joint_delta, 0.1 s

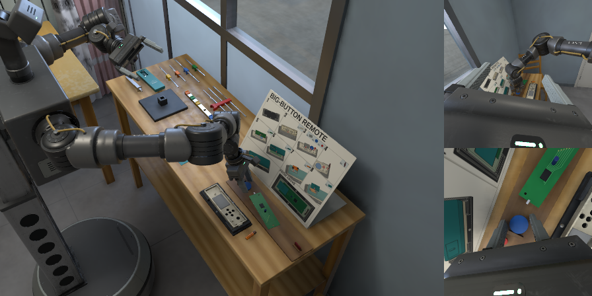R joints 96 38 -121 89 -68 -15 15, 591 -412 26, 21 -29 -93, -81 -59 0, 48. L joints 86 17 -54 136 -51 -37 -83, 403 -104 444, 33 -94 -7, -87 -28 -40, 110. Torso joints 696. Base. Camera 10 -1120 1133, 39 59 -71, 83 -56 0

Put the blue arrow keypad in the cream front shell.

R500500500500500500500489 B500500500
